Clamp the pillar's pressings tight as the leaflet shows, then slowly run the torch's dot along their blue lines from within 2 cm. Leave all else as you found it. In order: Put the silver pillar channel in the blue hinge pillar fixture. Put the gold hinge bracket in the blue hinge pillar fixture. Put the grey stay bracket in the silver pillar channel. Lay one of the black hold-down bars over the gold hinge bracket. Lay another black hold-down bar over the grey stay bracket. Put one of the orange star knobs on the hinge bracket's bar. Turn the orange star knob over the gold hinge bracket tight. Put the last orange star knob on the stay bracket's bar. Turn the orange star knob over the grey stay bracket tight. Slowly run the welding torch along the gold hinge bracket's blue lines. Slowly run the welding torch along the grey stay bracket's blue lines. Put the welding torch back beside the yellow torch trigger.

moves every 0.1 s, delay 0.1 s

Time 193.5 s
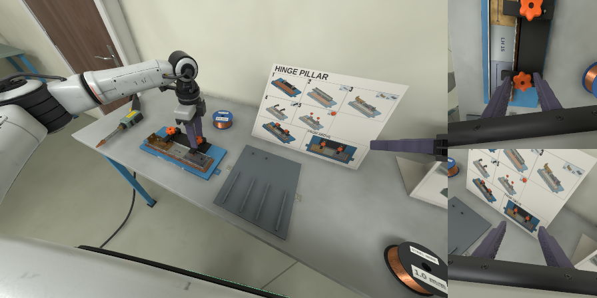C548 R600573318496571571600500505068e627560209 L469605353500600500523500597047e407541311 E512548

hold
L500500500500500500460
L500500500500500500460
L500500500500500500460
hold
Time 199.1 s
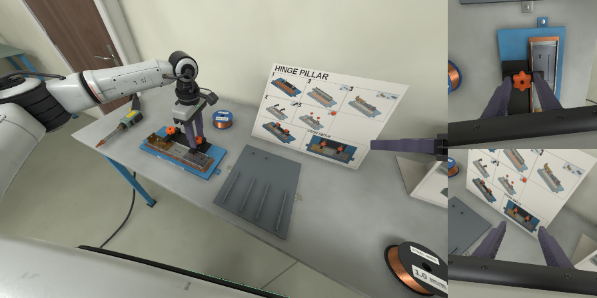C548 R600572318496571571600500505068e627560209 L469605353500600500472500404047e407540311 E512548

L500500500500448499500
L500500500500448499500
L500500500500448500500
L500500500500448500500
L500500500500448500500
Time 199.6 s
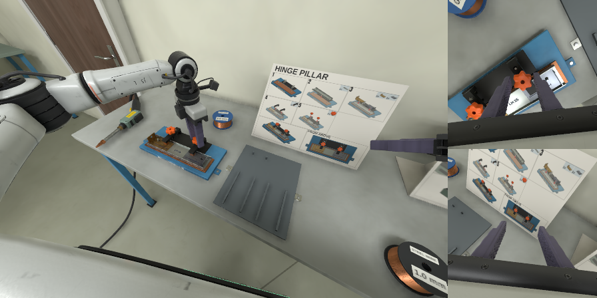C548 R600572318496571571600500505068e627560209 L469606353500600500567500425047e407541311 E512548

L500500500500448500500e501497501
L500500500500448500500
L500499500500448500500
L500500500500448500500
L500501500500449500500
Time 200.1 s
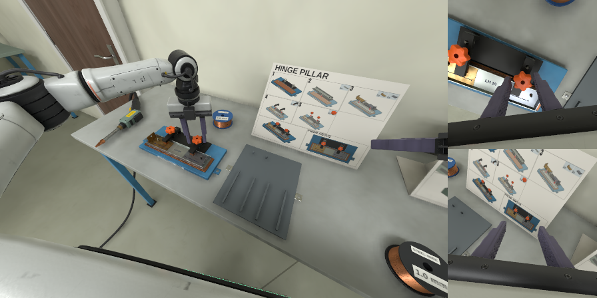C548 R600572318496571570600500505068e627560209 L469605353500600500600500507047e407539311 E512548

L500500500500449500500
L500500500500448500500
L500500500500448500500
L500500500500462500500
L500500500500483500500
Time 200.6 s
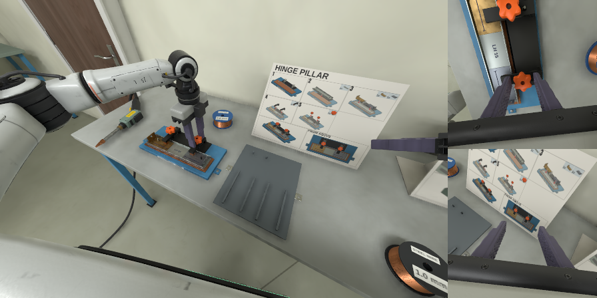C548 R600572318496571571600500505068e627560209 L469605353500600500539500592047e407540311 E512548

hold
L500500500500500500460
L500500500500501500460
L500500500500501500460
hold
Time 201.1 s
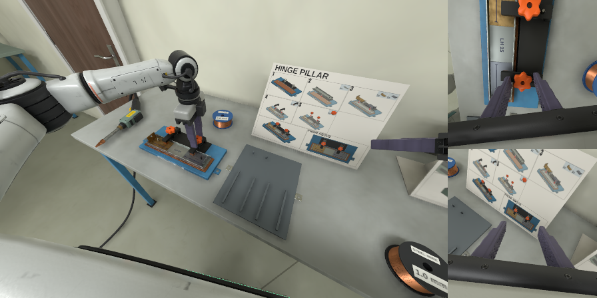C548 R600572318496571571600500505068e627560209 L469605353500600500525500597047e407541311 E512548

hold
L500500499500500500464
hold
L500500500500514500500
L500500500500536500500
L500500499500548500500
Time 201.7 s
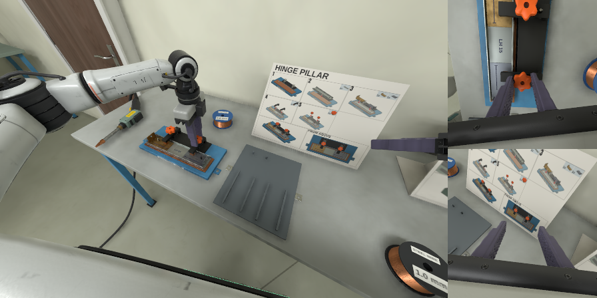C548 R600572318496571571600500505068e627560209 L469605353500600500528500596036e407540311 E512548

L500500499500551500500
L500500499500552500500e501496501
L500500499500552500500
L500500499500552500500
L500500499500552500500
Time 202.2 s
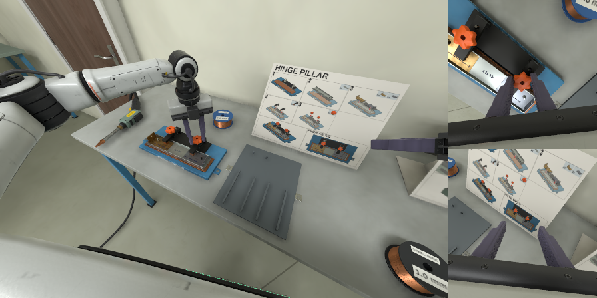C548 R600572318496571571600500505068e627560209 L469605353500600500594500535036e407540311 E512548

L499500499500552500500
L499500499500552500500
L499500499500552501500
L499500499500552500500
L499500499500552500500
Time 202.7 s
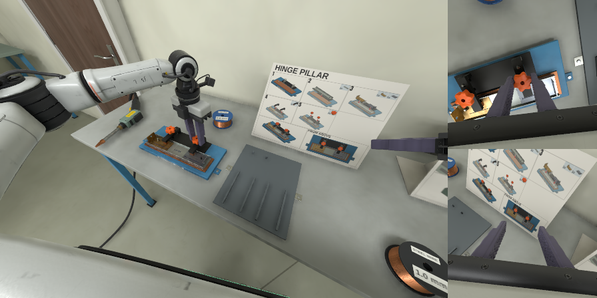C548 R600572318496571571600500505068e627560209 L470605353500600500573500432036e407540311 E512548

L499500499500552501500
L498500499500552500500
L498500500500552500500e498497499
L498500500501552500500
L498500500501552500500
